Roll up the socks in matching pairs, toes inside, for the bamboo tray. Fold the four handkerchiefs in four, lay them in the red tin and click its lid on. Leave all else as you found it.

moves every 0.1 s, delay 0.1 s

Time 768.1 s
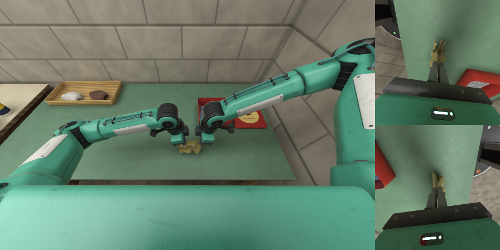C554 R515636324486599500504500400004e606538326 L496634324526597501496500600004e392601311 E500554

R501478501500502500500 L501478500
R501482501 L500483500
R501487500 L500487500500501501500
R500493499 L500493500
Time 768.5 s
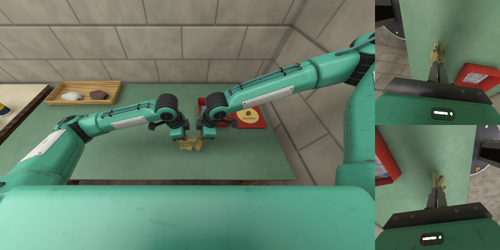C554 R516626324486599500501500400004e609533324 L496625324526597501498500600004e394597315 E500554

L500497500
R500499499
hold
hold
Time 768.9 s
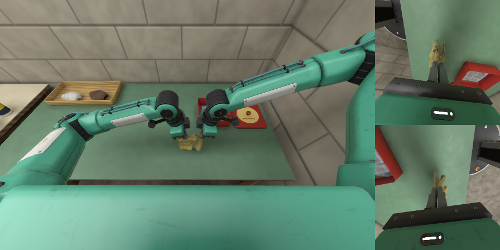C554 R516625325486599500501500400004e609532324 L496623325525597500499500600004e395596316 E500554

hold
R500500499
hold
hold
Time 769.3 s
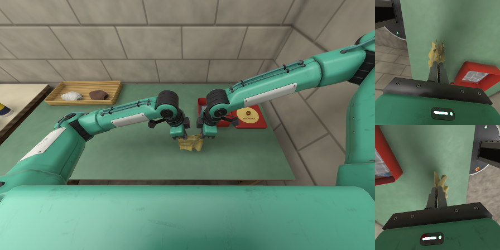C554 R516625325486599500501500400004e609532324 L496623325525597500499500600004e395596316 E500554

hold
hold
hold
hold
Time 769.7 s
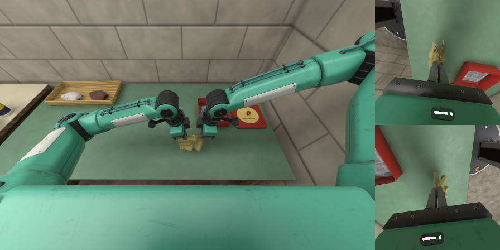C554 R516625325486599500501500400004e609532324 L496623325525597500499500600004e395596316 E500554

hold
hold
hold
hold
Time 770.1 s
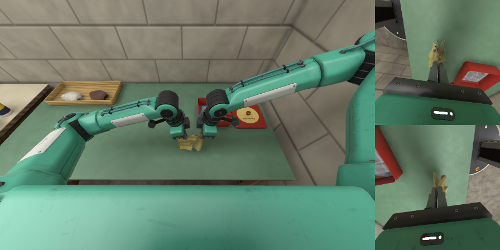C554 R516625325486599500501500400004e609532324 L496623325525597500499500600004e395596316 E500554

R501499500 L501499499
R506498504498500499500e503498498 L506499504498500499500
R513498509496500499500e510497494 L512498509496500499500
R519497514494500499500e516500491 L519497514494500499500
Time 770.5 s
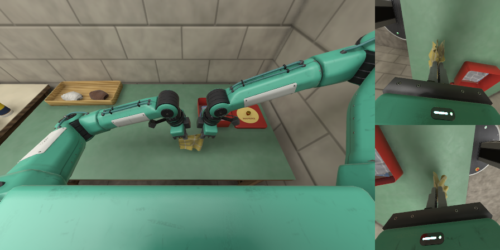C554 R517625325486599499501499400004e610532324 L497623326525597499499501600004e395596316 E500554

R524496518493501499500 L523496517493500500500
R526495520492500498500 L526496520492500499500
R527496520492500498500 L527496520492500499500
R526497519492500498500 L526497519492500499500
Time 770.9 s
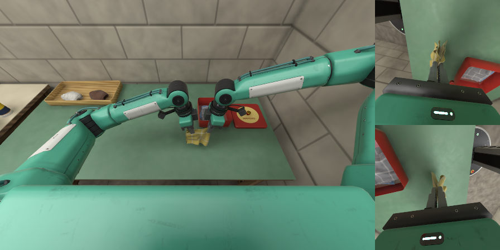C554 R526623333488599489501489401004e616532319 L506622333527596489499511599004e405595321 E500554

R526498518493500498500 L525497517493500499500
R525499516493500499500 L524498515493499499500
R524499513493500500500e508505495 L524500513493499500500
R525501512493500500500e505505497 L525502512493500500500
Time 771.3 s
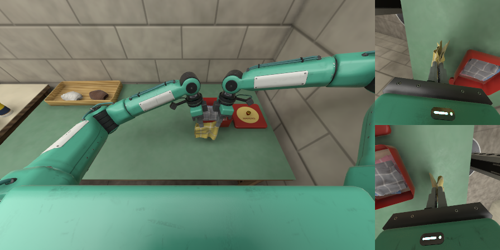C554 R537622341490597478501478402004e622535316 L517621341528594478499523597004e417594325 E500554

R526502512493500499500 L525502511493500500500
R524503511493500499500 L523503511494500500500
R521504511494500500500 L520504511494500500500
R516504512496500500500 L515504512496500500500
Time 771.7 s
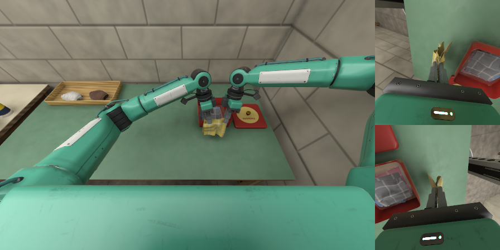C554 R547624346490594467501467405004e624538314 L528623346528591469499533594004e430594327 E500554

R511504512497500499500 L510505513498500499500
R506506513 L505506513499500499500
R502507514 L501507514
R501508515e489504509 L500508515
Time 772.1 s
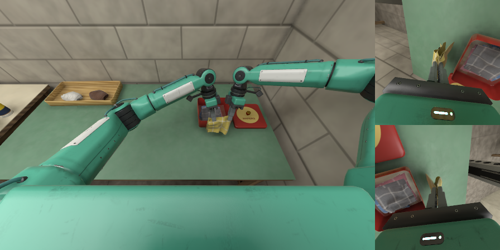C554 R553626352490592463501463407004e624541315 L533625352528589464499538593004e437593328 E500554

R501509515 L501510514
R501510515 L500511514
R500510515 L499511515
R500510515 L499510515
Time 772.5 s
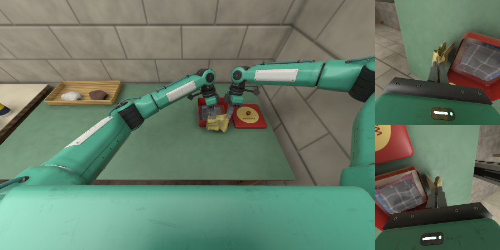C554 R553630359491592463501463407004e620543318 L534629359528589464499538593004e441592328 E500554

R500509513 L499509513
R500508513 L499508513
R499506513502500500500 L499507512502500500500
R499506512503500500500 L499506512503500500500
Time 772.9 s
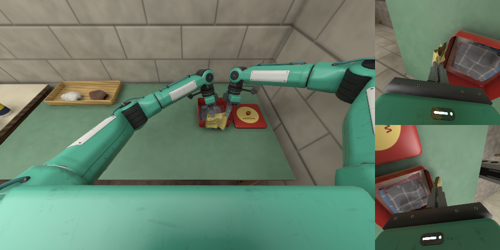C554 R553635365490592463501463407004e616546321 L534634365528589464499538593004e445591328 E500554

R500505512504500500500 L498506512504500500500
R500506512505500500500e492501505 L498506512505500501500
R499506512505500500500e492502505 L499505512505500501500e506493502
R499505513505500499500 L499505512505500500500
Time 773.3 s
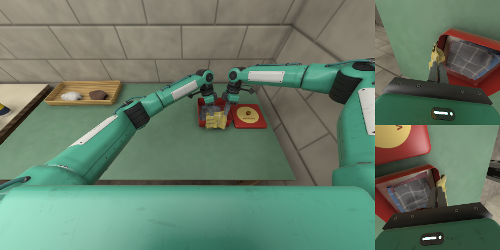C554 R553638371490594467501467405004e614547322 L534637371528591468499533594004e447590328 E500554

R500505513505500499500 L499505512505500500500
R500506511504500500500 L499507511504500500500
R500505512504500500500 L499505512504500500500
R499505512504500500500 L499505512504500500500
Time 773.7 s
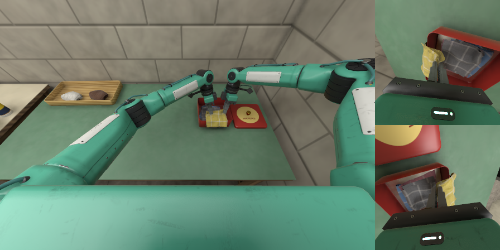C554 R553641376490596473501473404004e612549324 L534640376528593474499527596004e448589329 E500554

R499505512504500500500 L498505512504500500500
R499505512504500500500 L498506512504500500500
R500505512504500500500 L499506512504500500500
R500506511504500499500 L499505511504500500500
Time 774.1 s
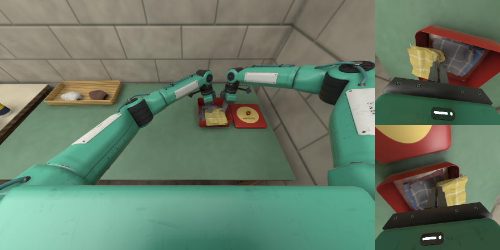C554 R553643382490597479501479402004e610551325 L534643382528594479499522598004e451588329 E500554

R500506511504501499500e491505505 L499505510504499500500
R499505510503500500500e491504504 L498506510503499500500
R499505509503500500500e492506504 L498506509503500500500
R500506509503500500500e491507505 L499506509
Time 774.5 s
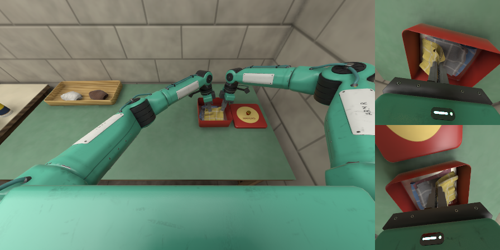C554 R553646387490598483501483401004e608553326 L534646387528595484499517599004e454587328 E500554

R500507509503500500500 L499507508503500500500
R500506509 L499505508503500500500
R499506507502500499500 L498506507503500500500
R499505507503500499500 L498506507
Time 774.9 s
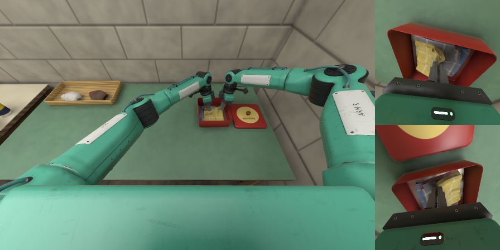C554 R553650391490599487501487401004e606555327 L534649391528595487499513599004e457587328 E500554

R499505506503500500500 L498506506502500500500
R500506505503500500500 L499506504503500500500
R500506504 L499505503503500500500
L499503501
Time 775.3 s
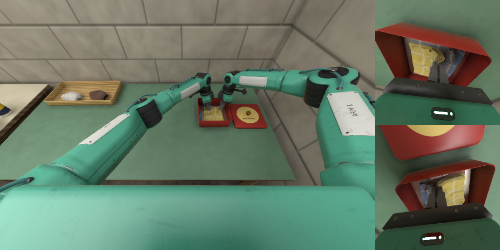C554 R553653394490599490501490400004e604557328 L534652394528596490499510599004e460587327 E500554

R499500500501500500500
hold
hold
hold
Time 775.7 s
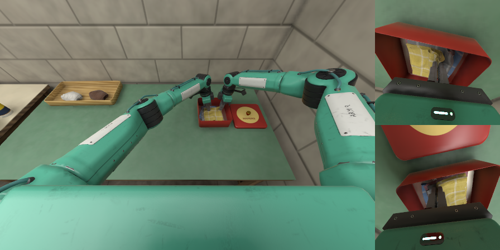C554 R553654395490599491501492400004e604558328 L534653395528596492499509600004e460587327 E500554

hold
R499498499 L497498498
R498497499
L497498497
hold
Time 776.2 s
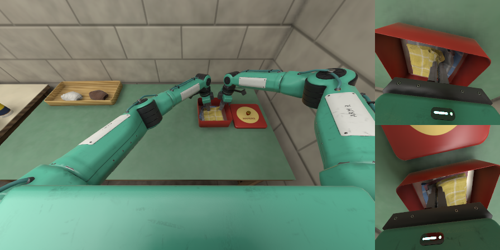C554 R553654395490599491501492400004e604558328 L533653395528596492499509600004e460587327 E500554

hold
hold
R500502500 L499501500
R499504502500500501507 L498502502501501500507
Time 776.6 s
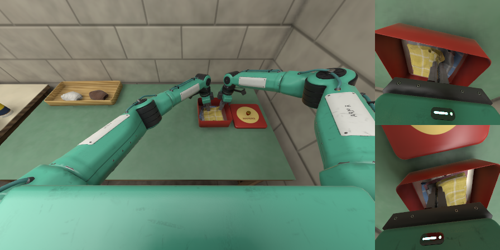C554 R553654395490599491501492400004e604558328 L533653395528596492499509600004e459587327 E500554

R499503503 L498501503
R499500504500500500511 L499499504500500500515
R499499504 L499498505
R499498505500500500511 L499498504500500500511
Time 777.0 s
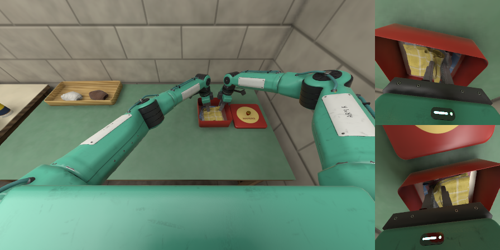C554 R553655396489599491501491400022e602560328 L533654397528596492499509600022e463586327 E500554

R499498505 L499499504
R499499505 L499498503
L498498501
Le508491500
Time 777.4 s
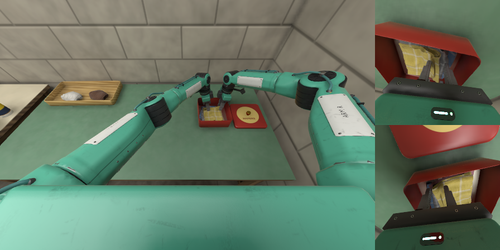C554 R553655399489599491501491400033e600561329 L533654400528596491499509600033e470582326 E500554

hold
R499498499 Le504493501
hold
Le505493500
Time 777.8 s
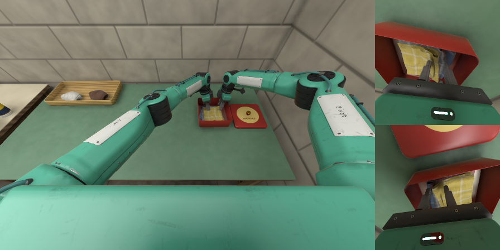C554 R553655399489599491501491400033e600561329 L533654400528596492499509600033e471580326 E500554

hold
R499498500500500500511 L497497499501500500511
R499499502 L498498499
R499498503 L498497499e533499486
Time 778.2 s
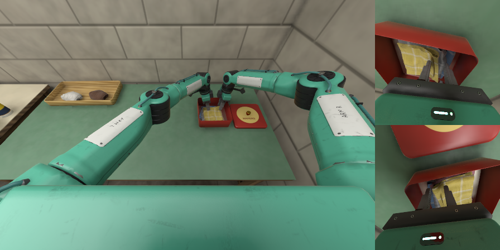C554 R553655400489599491501491400038e600561329 L533654400528596492499508600040e471577327 E500554

R499497503 L498496497e524499490
R500494503501500499500 L498494497501500500500e506500498
R499492503502500499500 L496491500502500500500e494499505
R498489503502500500500 L496489502502500500500e489495505
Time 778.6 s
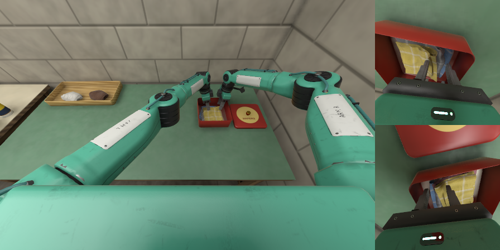C554 R553654401489599491501491400044e598561330 L533653402528596492499508600044e479577324 E500554

R499487502502500500500e499493501 L497487500502500500500e483494509
R500486500502500500500 L497485498502500500500
R500482499502500500500 L495481497502500499500
R499479497502500500500 L492478496503500500500
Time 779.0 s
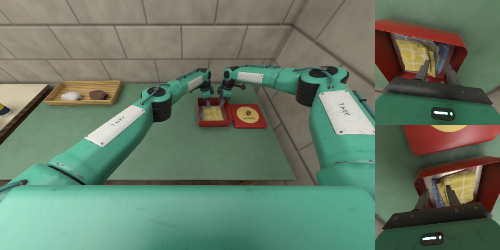C554 R553649403489599494501494400044e599557330 L533648403527596495499506600044e470574328 E500554

R499475497503500500500 L490474495
R499473496 L490472495502500500500
R499473496502500500500 L490473495502500499500
R499475497502500500500e504485497 L490475495
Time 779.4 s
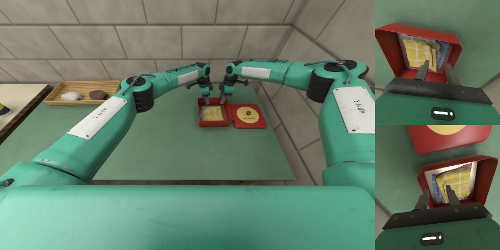C554 R553640402489599498501498400044e604551328 L530639402527596498499502600044e455568333 E500554

R499480497 L491481496501500500500
R499486497 L494486497
R500494498 Le501496500
hold
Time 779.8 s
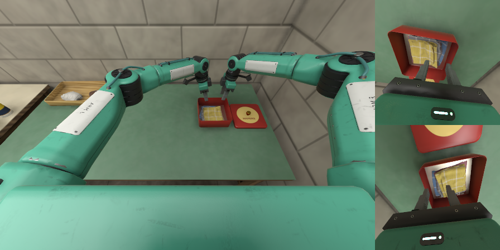C554 R553632401489599499501499400044e607546327 L527631401527596500499500600044e447563335 E500554

hold
hold
R507499496501500499500 L493499497500500499500
R517500494501500498503 L488499495500500498500
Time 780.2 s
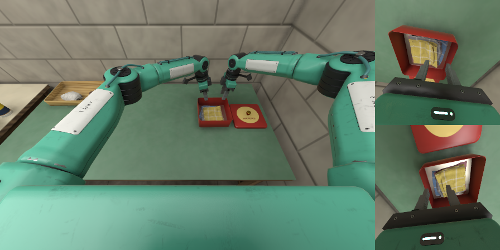C554 R553632401489599499501499400044e607546326 L527630401527596500499500600044e447562335 E500554

R526500491500500497500 L482499494500500497500
R530501490500500496500e513496492 L480500492500500496500
R534502489500500495500 L477500492500500496500
R536501488501500495503 L476500492500500495500
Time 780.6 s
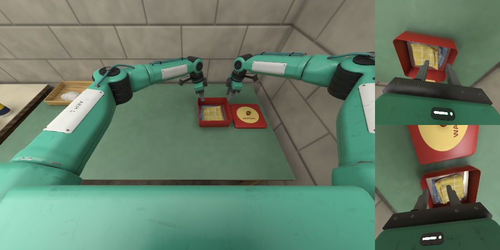C554 R563633399493600500501500400047e613545323 L521631399531595500499500600044e437562336 E500554

R535502488500500496500 L477500492500500495500
R533503489500500496500 L479500492500500496500
R530507490500500496500e510500492 L480501491500500496500e475502496
R528510490500500496500 L480502491500500496500
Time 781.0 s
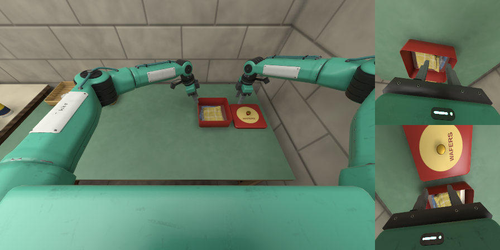C554 R578634394499600500501500400050e621544318 L512631396537593501499500600044e423564335 E500554

R527513490500500496500 L480503491500500496500
R528516490500500496500 L481504491500500495500
R526518490500500497500 L483504491500500496500
R524518491500500497500 L484503492500500496500
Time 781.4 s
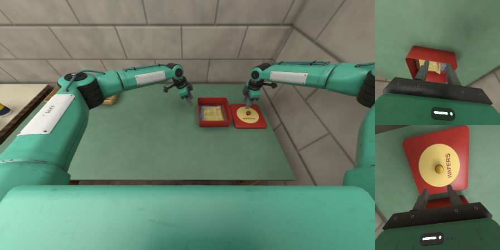C554 R590640391505600501501500400050e626545314 L504633393543590501499499600044e411565332 E500554

R519515493500500497500e501504499 L487502493500500497500
R513510495e499503501 L490502494500500498500
R506504497 L494501497
R502501498500500499500
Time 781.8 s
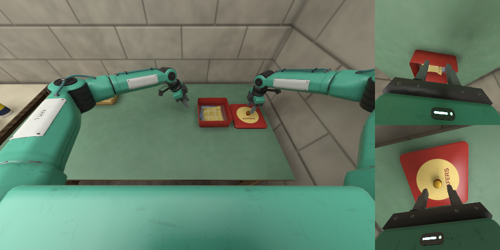C554 R599647388508600500501500400050e628547312 L499634390546589501499499600044e404567330 E500554

hold
hold
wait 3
L500500499
hold
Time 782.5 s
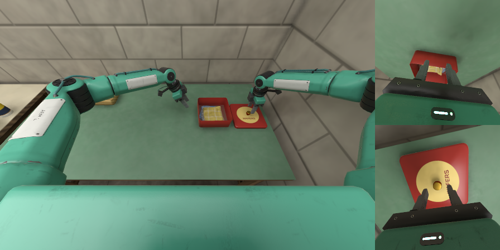C554 R600647388509600500501500400050e629547312 L498634390547588501499499600044e404567329 E500554

hold
hold
R499503499
R499507499
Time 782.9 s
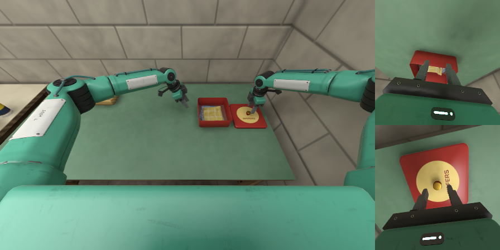C554 R600647388509600500501500400050e628547312 L498635390547588501499499600044e404568329 E500554

R500512498
R500514499500500500497
R500515499
R500514499501500500496e498518502 Le503501501
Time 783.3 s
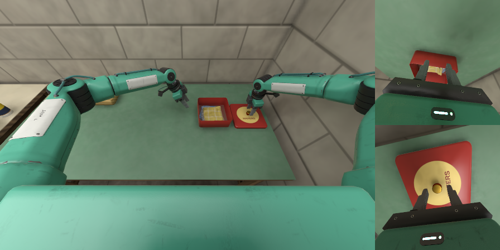C554 R600653388509600500501500400047e628550313 L498635390547588501499499600044e404568329 E500554

R500512498e499516501
R500508498500501500500e498512501
R499503499e496506503
hold
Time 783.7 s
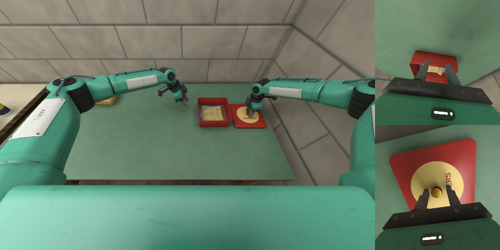C554 R600658388509600500500500400046e628555313 L498634390547588501499499600044e404567330 E500554

hold
L499499499
R499499499500500500488
hold
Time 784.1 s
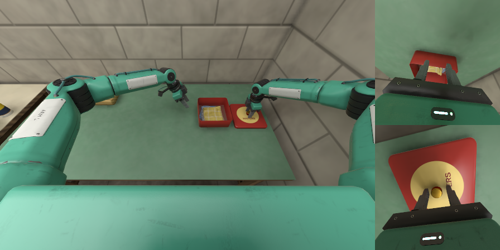C554 R600658388509600500500500400046e628556313 L498635390547588501499499600044e404567329 E500554

hold
hold
R500498499500500500466
hold
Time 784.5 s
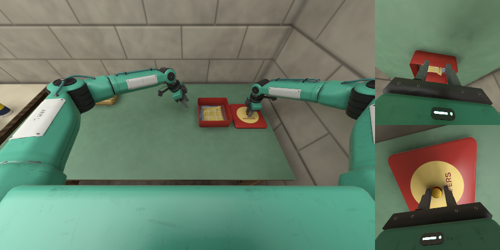C554 R600658388509600500500500400027e628556313 L498635390547588501499499600044e404567329 E500554

hold
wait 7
R499493499
R499488499501499499500
R499482499
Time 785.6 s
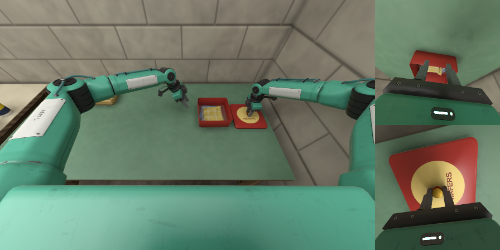C554 R600658388508600500500500400027e628555313 L498635390547588501499499600044e404567329 E500554

R499480498
R499478498
R499477499
R498477499
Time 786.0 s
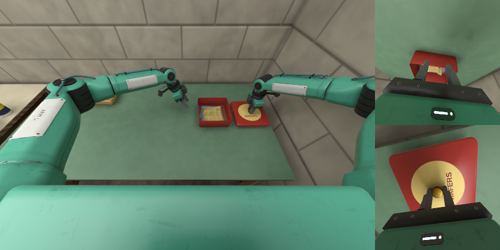C554 R600650388509600501501501400027e630552311 L498635390547588501499499600044e404567329 E500554

R496476499e498489502
R495476499
R493476499
R493480499 L499499499500500499500
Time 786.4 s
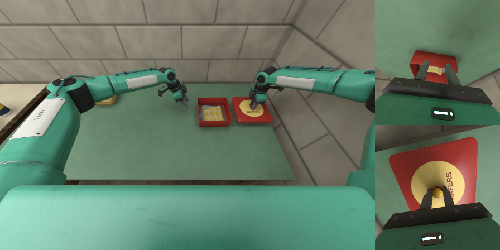C554 R599640388509600501501501400027e631546310 L498634390547588501499499600044e404567329 E500554

R491485499
R487491500
R483494500
R478496500
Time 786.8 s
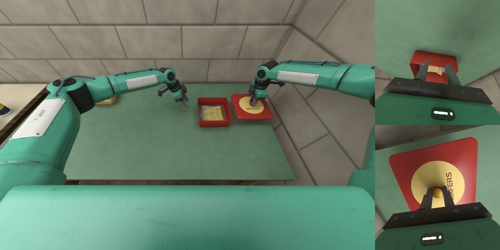C554 R595634388509600501501501400027e630544310 L498634390547588501499500600044e404568329 E500554

R473497500e486497512
R468497500500499500500
R464497500
R462498499
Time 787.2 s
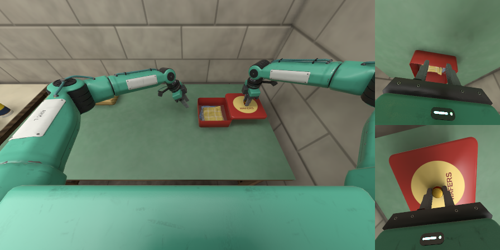C554 R585634389509600501502501400027e626543314 L498635390547588501499500600044e404568329 E500554

R461498500e477499517
R462498500
R463497500
R467498499
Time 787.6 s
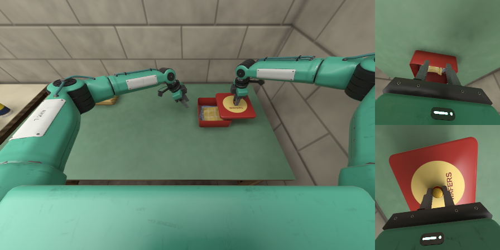C554 R571633389509600501502501400027e618542320 L498635390547588501499500600044e404568329 E500554

R470498499
R473499500
R474500500e480501511
R474500499e479500511
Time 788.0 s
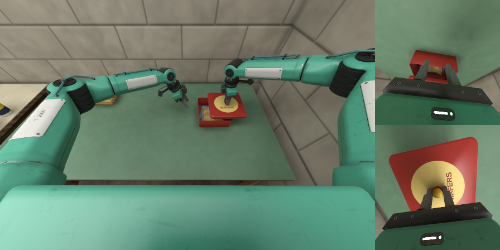C554 R556633389509600501502501400027e611543324 L498635390547588501499500600044e404568329 E500554

R475499499
R477499499
R480500499
R486501499
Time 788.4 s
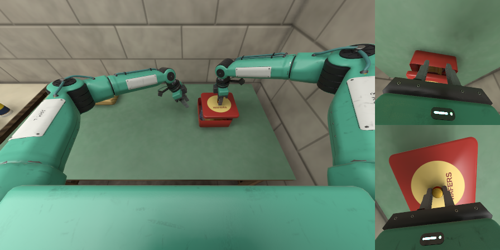C554 R547633389509600501502501400027e604543328 L498634390547588501499500600044e404568329 E500554

R490501499
R495503499
R498506499
R500507499
